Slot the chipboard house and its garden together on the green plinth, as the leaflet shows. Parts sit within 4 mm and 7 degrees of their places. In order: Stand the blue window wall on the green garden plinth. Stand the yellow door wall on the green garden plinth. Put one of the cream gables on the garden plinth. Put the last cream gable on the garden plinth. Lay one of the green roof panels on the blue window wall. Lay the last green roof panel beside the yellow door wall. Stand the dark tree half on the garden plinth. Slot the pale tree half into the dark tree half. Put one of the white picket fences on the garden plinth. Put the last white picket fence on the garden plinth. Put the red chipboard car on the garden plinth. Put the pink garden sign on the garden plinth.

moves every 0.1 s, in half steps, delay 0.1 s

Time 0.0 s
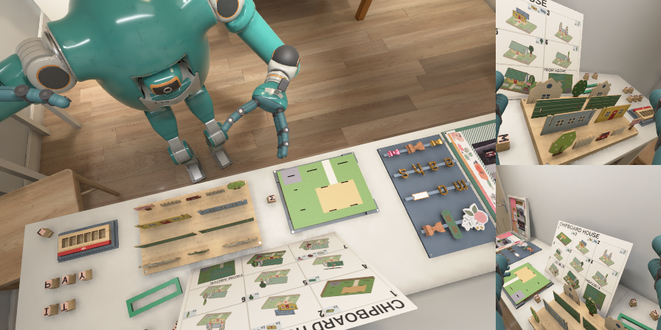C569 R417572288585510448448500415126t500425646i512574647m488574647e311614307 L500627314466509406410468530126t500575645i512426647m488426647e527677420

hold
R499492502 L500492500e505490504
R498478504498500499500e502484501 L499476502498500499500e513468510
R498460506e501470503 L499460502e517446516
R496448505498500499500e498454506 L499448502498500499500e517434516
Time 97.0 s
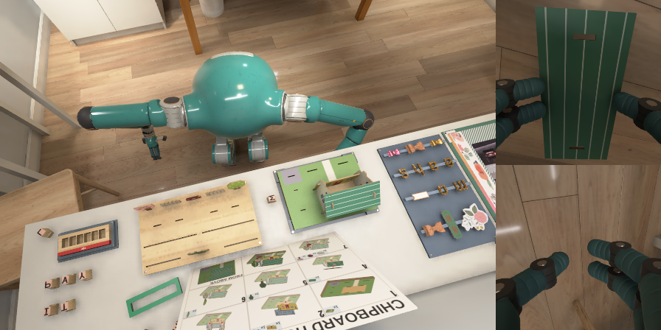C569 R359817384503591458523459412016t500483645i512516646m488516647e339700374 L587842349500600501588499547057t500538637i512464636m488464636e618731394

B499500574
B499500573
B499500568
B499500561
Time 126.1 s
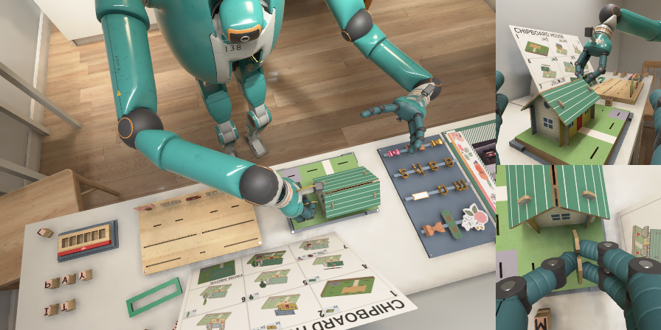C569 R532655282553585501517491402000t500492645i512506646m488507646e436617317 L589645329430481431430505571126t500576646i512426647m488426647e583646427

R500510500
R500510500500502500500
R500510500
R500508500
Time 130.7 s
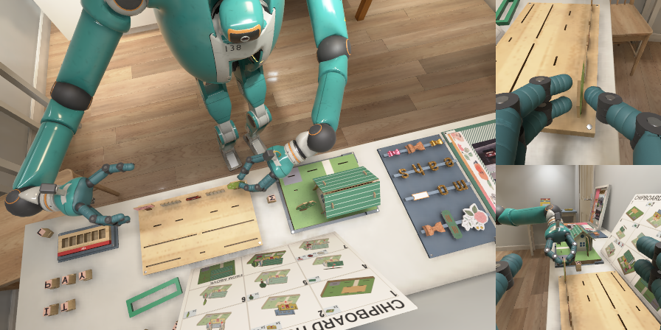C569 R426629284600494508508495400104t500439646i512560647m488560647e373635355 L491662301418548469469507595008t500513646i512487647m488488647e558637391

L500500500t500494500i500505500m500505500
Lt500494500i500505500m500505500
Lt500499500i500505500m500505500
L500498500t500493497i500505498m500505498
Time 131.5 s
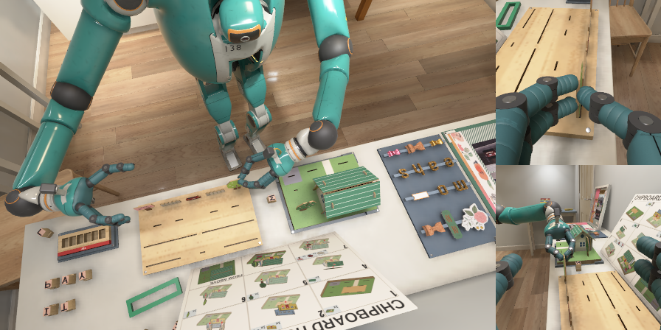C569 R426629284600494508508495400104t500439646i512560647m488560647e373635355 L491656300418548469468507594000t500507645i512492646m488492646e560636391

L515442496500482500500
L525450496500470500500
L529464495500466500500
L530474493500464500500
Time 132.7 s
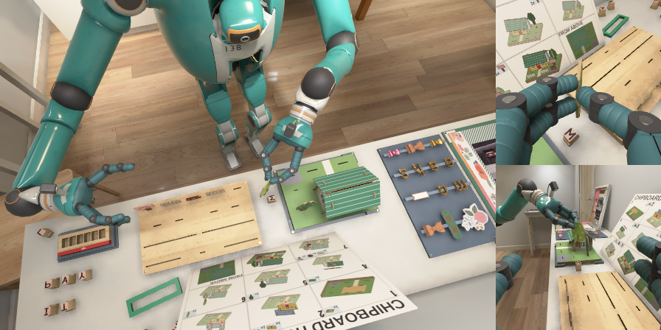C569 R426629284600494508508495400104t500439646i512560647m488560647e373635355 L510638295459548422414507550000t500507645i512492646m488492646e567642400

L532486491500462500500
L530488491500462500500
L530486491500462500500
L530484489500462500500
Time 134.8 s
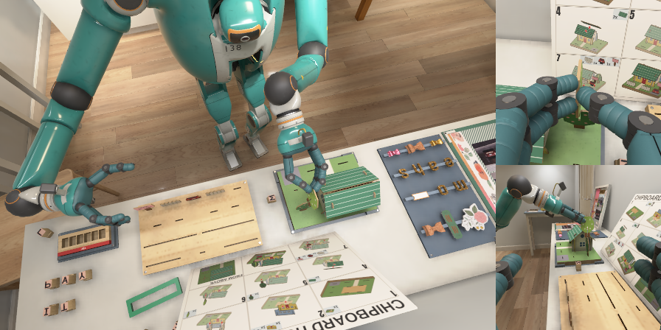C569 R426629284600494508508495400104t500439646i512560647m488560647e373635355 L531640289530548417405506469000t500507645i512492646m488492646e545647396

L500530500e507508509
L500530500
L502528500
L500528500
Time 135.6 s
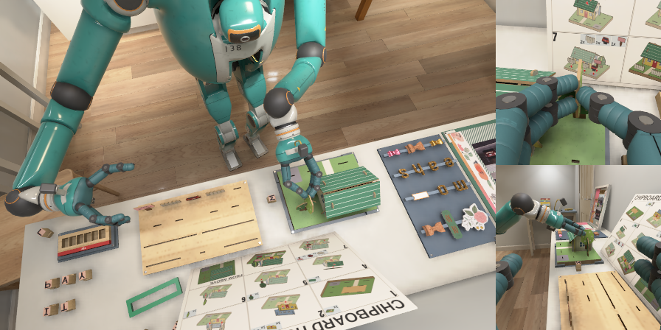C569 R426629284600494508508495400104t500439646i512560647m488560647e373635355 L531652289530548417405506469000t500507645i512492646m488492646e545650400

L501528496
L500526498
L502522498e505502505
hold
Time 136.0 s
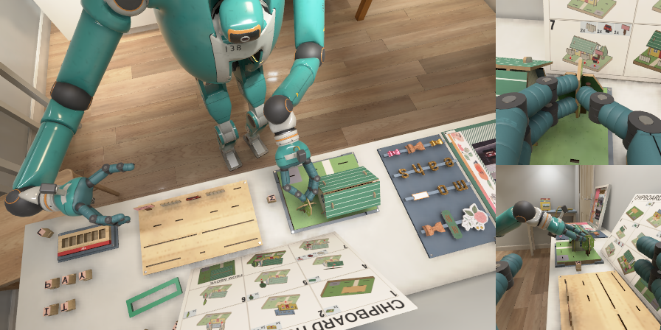C569 R426629284600494508508495400104t500439646i512560647m488560647e373635355 L531658288530548418405506469000t500507645i512492646m488492646e544651402

L500502500
hold
L500502500
Lt500488494i500510496m500510496
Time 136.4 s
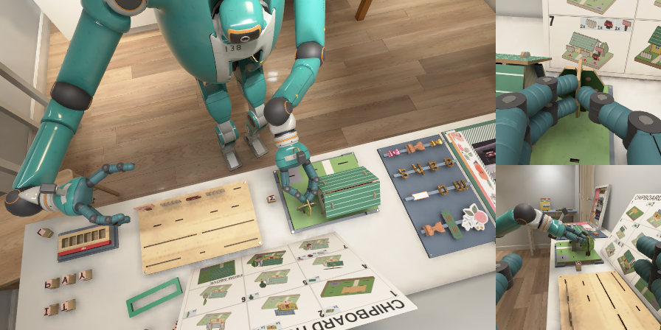C569 R426629284600494508508495400104t500439646i512560647m488560647e373635355 L531659288530548417405506469000t500507645i512492646m488492646e545651402

Lt500496499i500504499m500504499
Lt500501500i500499500m500499500
Lt500502500i500498500m500498500
Lt500503499i500497499m500497499
Lt500504500i500496500m500496500
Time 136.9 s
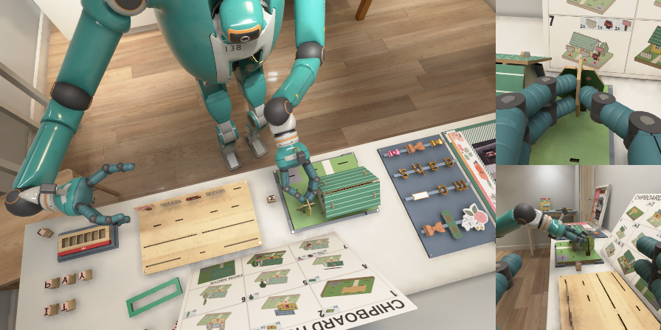C569 R426630284600494508508495400104t500439646i512560647m488560647e373635355 L531659288530548417405506469001t500509646i512491647m488491647e545651402

Lt500506500i500495500m500495500
Lt500504500i500497500m500497500
Li500499500m500499500
hold
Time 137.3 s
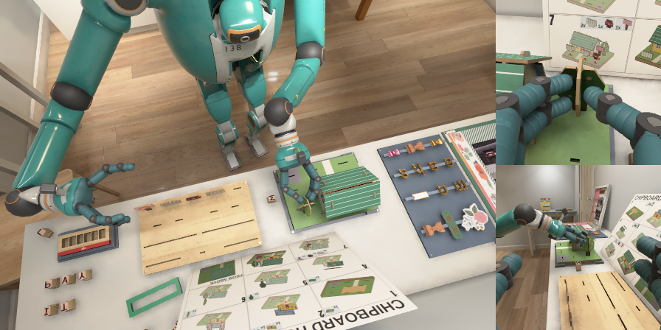C569 R426629284600494508508495400104t500439646i512560647m488560647e373635355 L531659288530548418405506469011t500514646i512486646m488486646e545651402

L500498502
L496494510
L494488521
L493480527
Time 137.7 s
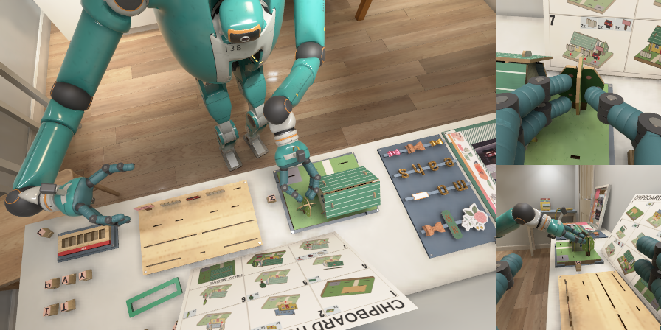C569 R426629284600494508508495400104t500439646i512560647m488560647e373635355 L531658289530548418405506469011t500515645i512486646m488486646e545652402

L491474527500502500500
L485464518505510497500
L479460507507516495500e517486483
L469472501509524493500
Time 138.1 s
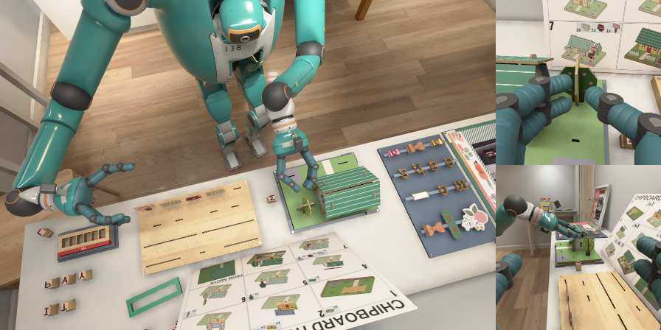C569 R426629284600494508508495400104t500439646i512560647m488560647e373635355 L527650294525549417403508475011t500515645i512486646m488486646e546652403

L464492500513530492500
L459502501513532492500
L459506501513532492500
L461508502513532492500
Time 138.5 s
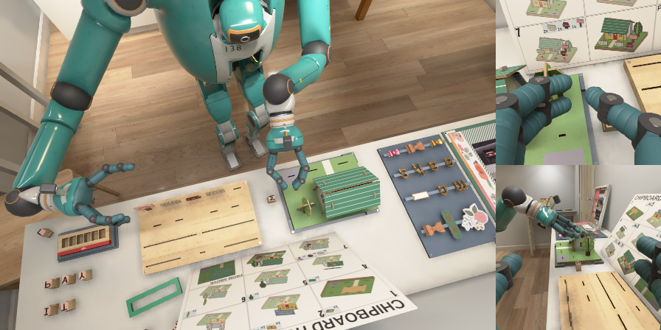C569 R426629284600494508508495400104t500439646i512560647m488560647e373635355 L519650294511555418401515496011t500515645i512486646m488486646e549649400

L462508500514532490500
L460508499514532490500
L459508501513532492500e514474478
L459508501513532492500
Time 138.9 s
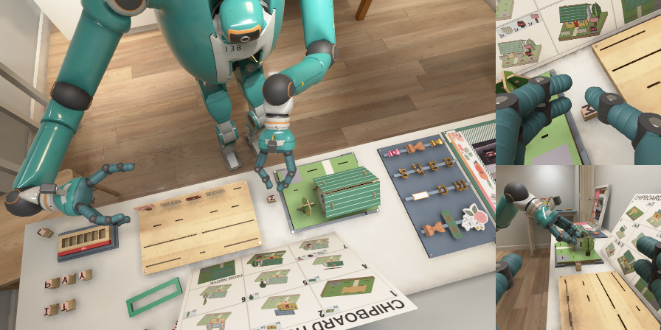C569 R426629284600494508508495400104t500439646i512560647m488560647e373635355 L510652295496564423405521522011t500515645i512486646m488486646e551646397

L462508500515532492500
L462510500515532492500
R500500500 L460506499513530492500
L460506499513530492500
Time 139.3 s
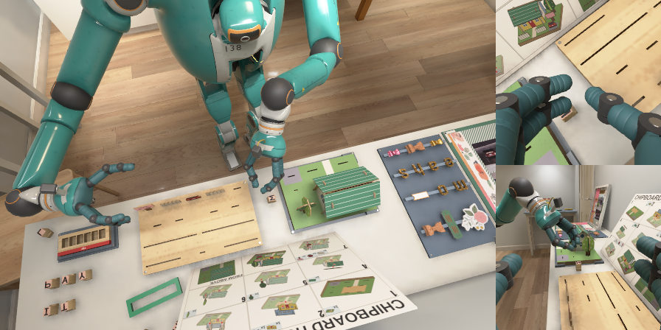C569 R426630284600494508508495400104t500439646i512560647m488560647e373635355 L501654295483572433414523546011t500515645i512486646m488486646e553640391

L460506499513532492500
L459508501513532492500
L459508501513532492500
L460508499513532492500
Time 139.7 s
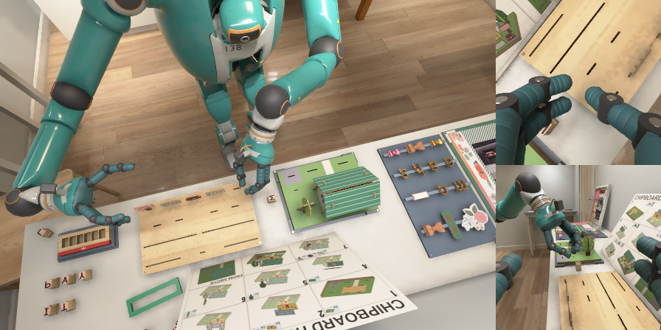C569 R426629284600494508508495400104t500439646i512560647m488560647e373635355 L492656295473580446430522567011t500515645i512486646m488486646e550634385

L458508499513532492500
L458508499513532492500
L458508497513532492500
L460508497514532490500
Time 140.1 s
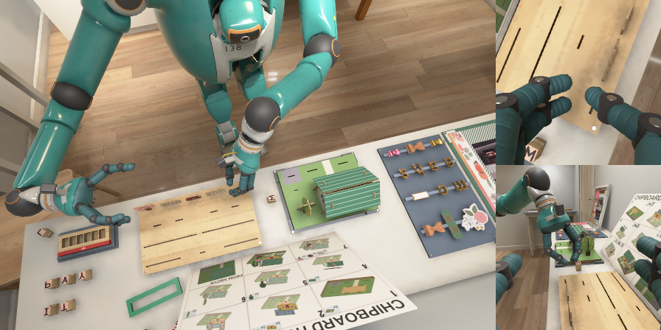C569 R426630284600494508508495400104t500439646i512560647m488560647e373635355 L482658295467586462450518585011t500515645i512486646m488486646e545626379

L460510499514530490500
L462516500513528492500
L468524499511524496500
L482532499505514497500
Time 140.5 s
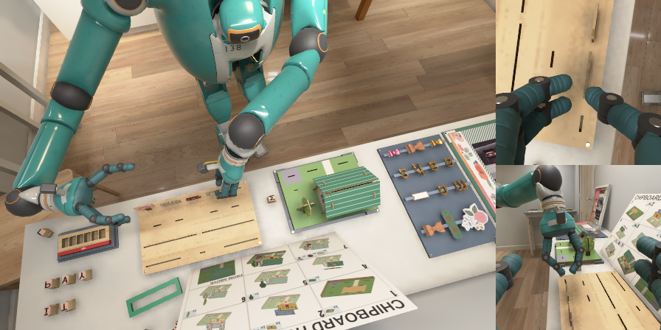C569 R426630284600494508508495400104t500439646i512560647m488560647e373635355 L473662296466592480473510596011t500515645i512486646m488486646e531614372

L496536501
L502532500
L502524500
L500512500
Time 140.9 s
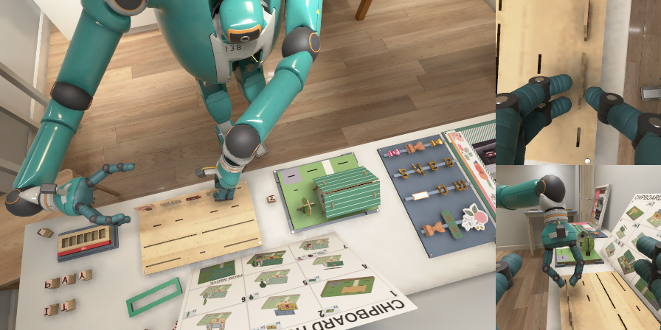C569 R426630284600494508508495400104t500439646i512560647m488560647e373635355 L473669296466592481475510596011t500515645i512486646m488486646e528616373

L498504500
hold
hold
L500502502t500496500i500503500m500503500
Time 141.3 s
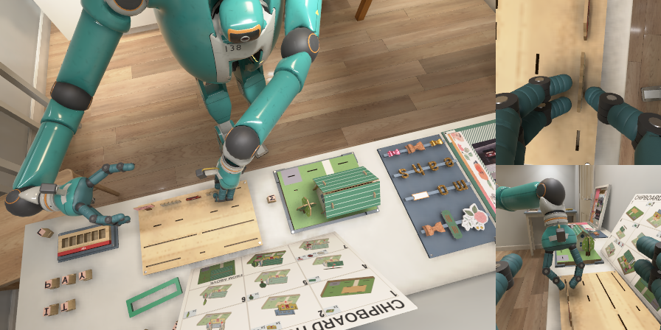C569 R426629284600494508508495400104t500439646i512560647m488560647e373635355 L472669296466592481475511596011t500515645i512486646m488486646e528616373

L498504502t500495500i500504500m500504500
L498504502i500504500m500504500
Lt500495500i500504500m500504500
Lt500495500i500504500m500504500
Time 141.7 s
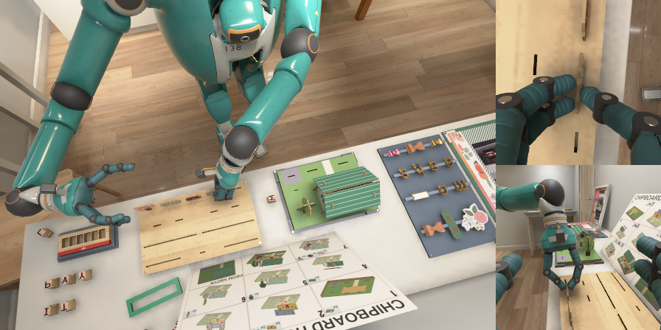C569 R426630284600494508508495400104t500439646i512560647m488560647e373635355 L472670296466592481475511596002t500510645i512490646m488490646e528617373

Li500504500m500504500
Lt500497499i500502499m500502499
L502498500t500491495i500507497m500507497
L502488500t500485491i500511494m500511494
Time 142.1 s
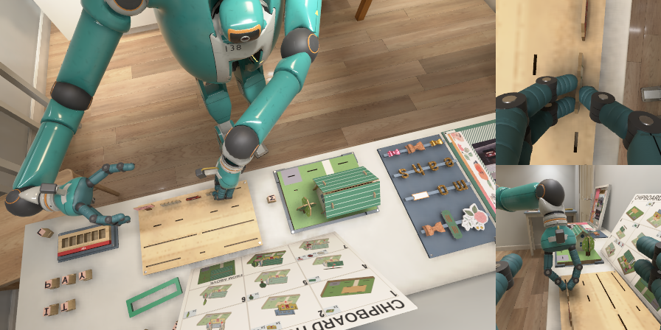C569 R426630284600494508508495400104t500439646i512560647m488560647e373635355 L472670296466592481475511596000t500508646i512491647m488492647e528617373

L500472500t500484491i500513494m500513494
L506454501t500484492
L518446503
L549454510e557500499
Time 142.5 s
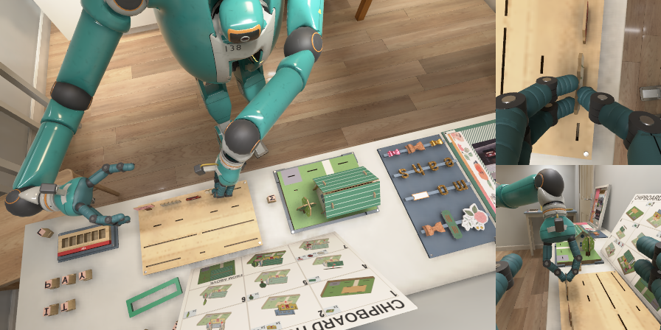C569 R426629284600494508508495400104t500439646i512560647m488560647e373635355 L473662296466592481475511596000t500507645i512492646m488492646e530615372

L580470520e582516510
L599486525e590526521
L603494525
L603500525
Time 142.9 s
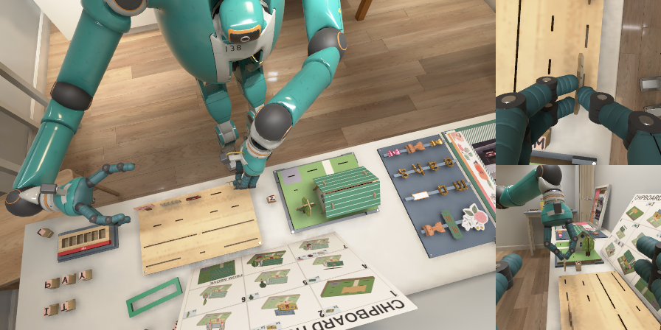C569 R426629284600494508508495400104t500439646i512560647m488560647e373635355 L491656301466592481475511596000t500507645i512492646m488492646e546618374

L603502525
L603502525
L603500525
L604500523
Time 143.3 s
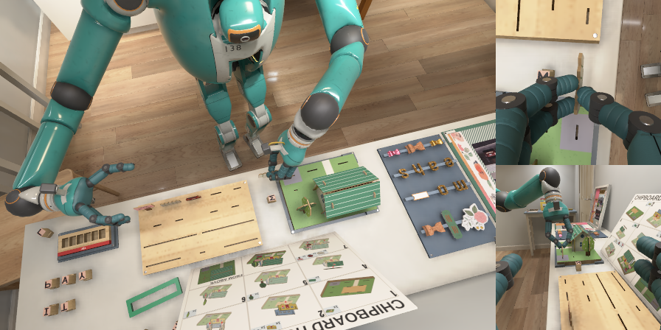C569 R426630284600494508508495400104t500439646i512560647m488560647e373635355 L514657306466592481475511596000t500507645i512492646m488492646e562623382

L602500523
L601500525
L603500525
L603500525
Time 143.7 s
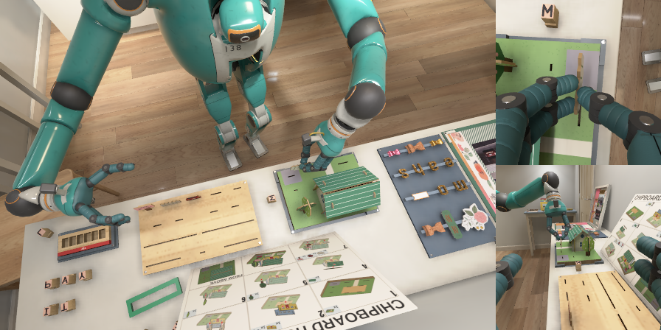C569 R426630284600494508508495400104t500439646i512560647m488560647e373635355 L537656312466592481475511596000t500507645i512492646m488492646e576624391

L602500523
L602500523
L600504523
L580520520
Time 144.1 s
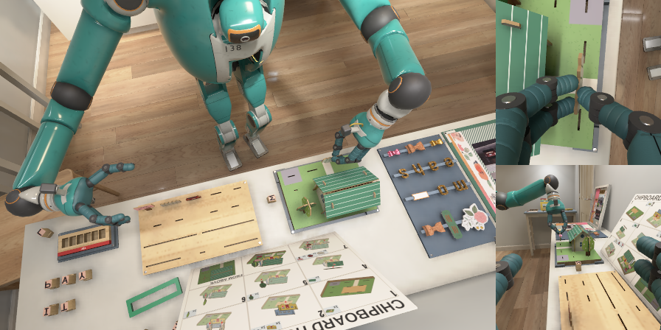C569 R426630284600494508508495400104t500439646i512560647m488560647e373635355 L559657317466592481475510596000t500507645i512492646m488492646e586623399

L557538514
L531540507
L512530502
L500518500
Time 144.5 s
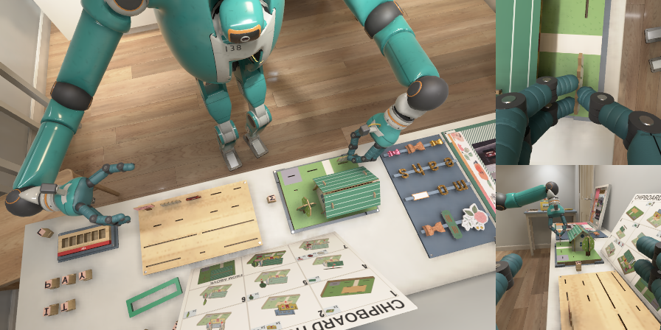C569 R426630284600494508508495400104t500439646i512560647m488560647e373635355 L570664320466592481475510596000t500507645i512492646m488492646e589624405

L498506500
hold
hold
L500502500
L502506500498498500500
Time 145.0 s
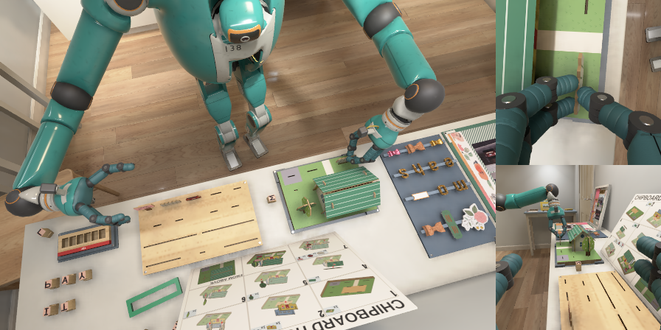C569 R426629284600494508508495400104t500439646i512560647m488560647e373635355 L570665320466592481475510596000t500507645i512492646m488492646e589625405

L502510500496498499500
L500510500
L500510500
L500510500
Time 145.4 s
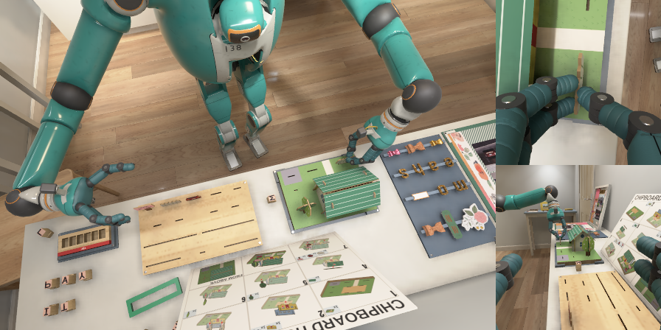C569 R426629284600494508508495400104t500439646i512560647m488560647e373635355 L570667320466592479474512596000t500507645i512492646m488492646e589626406

L500510502496500499500
L500510502492500497500
L500510502490500496500
L500510502490500498500
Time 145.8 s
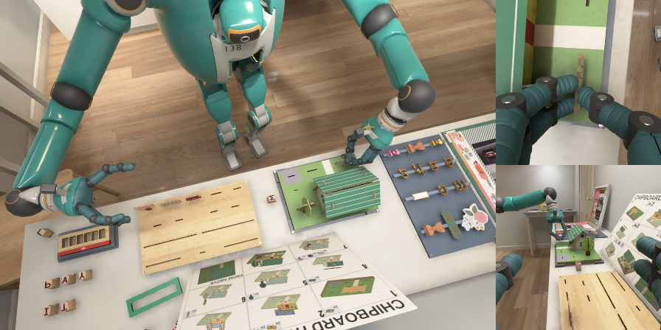C569 R426630284600494508508495400104t500439646i512560647m488560647e373635355 L570669320468591476474516595000t500507645i512492646m488492646e589628408

L500506502492500499500
hold
hold
hold
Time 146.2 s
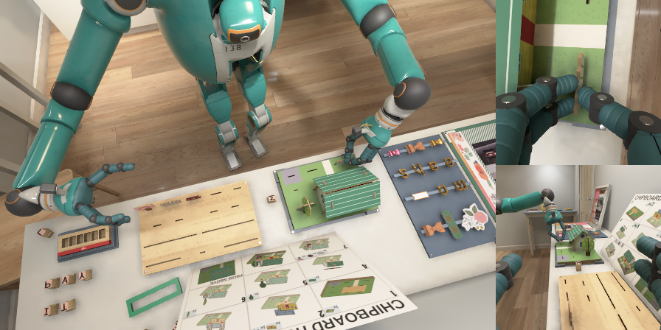C569 R426629284600494508508495400104t500439646i512560647m488560647e373635355 L570670320469591472474521594000t500507645i512492646m488492646e590630411

hold
R504508501498500512500t500504500i500497500m500497500 Lt500489495i500510496m500510496
R506516501496500526500t500512500i500489500m500489500 Lt500496499i500503499m500503499
R506518501495500532500e473470502 L500500500t500501500i500499500m500499500
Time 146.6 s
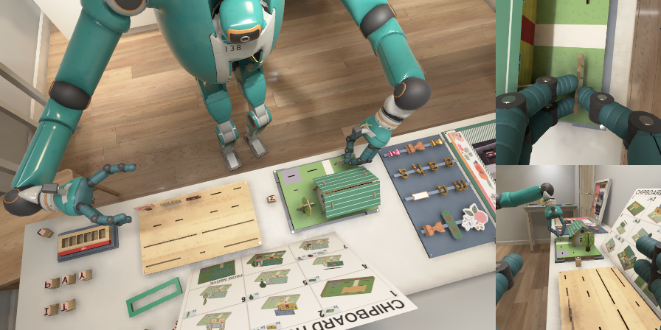C569 R427632284600504508508494401096t500443646i512556647m488557647e371633355 L570670320468591472474520594000t500507645i512492646m488492646e590630411

R508520501494498534500t500508500i500489500m500489500 Lt500502500i500498500m500498500
R508522503494498536500t500504500i500489500m500489500 Lt500503500i500497500m500497500
R508522501492498535500t500504500i500489500m500489500 L500498500t500504500i500496500m500496500
R510522502492498533500t500505500i500489500m500489500 L502484500e508488501
